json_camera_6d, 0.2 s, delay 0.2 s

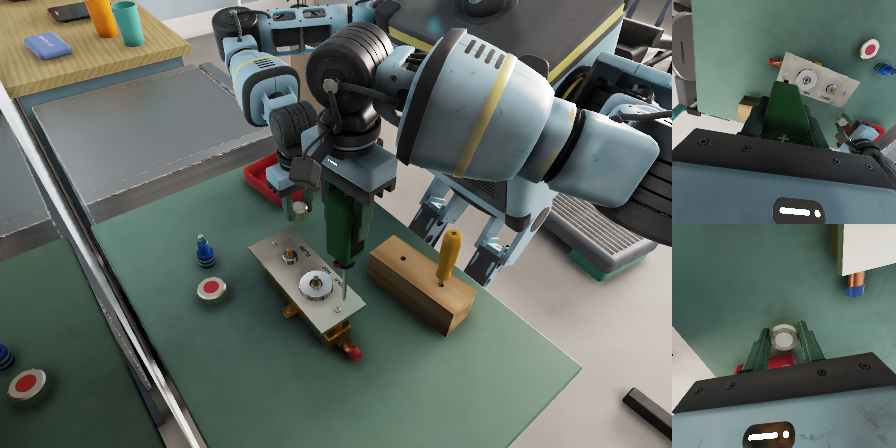R -79 -30 927, -2 72 69, -79 41 -45, 37. L 13 -4 574, -1 72 69, -70 -50 51, 42. Base. Camera 1517, 2 -72 -69
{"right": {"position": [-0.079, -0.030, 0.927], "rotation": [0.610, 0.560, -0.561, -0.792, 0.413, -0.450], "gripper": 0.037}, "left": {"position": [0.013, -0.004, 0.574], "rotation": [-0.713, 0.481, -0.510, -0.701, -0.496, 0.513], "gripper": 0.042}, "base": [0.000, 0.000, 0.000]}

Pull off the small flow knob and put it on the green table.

{"right": {"position": [-0.079, -0.006, 0.959], "rotation": [0.610, 0.562, -0.558, -0.792, 0.407, -0.456], "gripper": 0.027}, "left": {"position": [0.014, -0.004, 0.573], "rotation": [-0.714, 0.481, -0.509, -0.700, -0.497, 0.512], "gripper": 0.030}, "base": [0.000, 0.000, 0.000]}
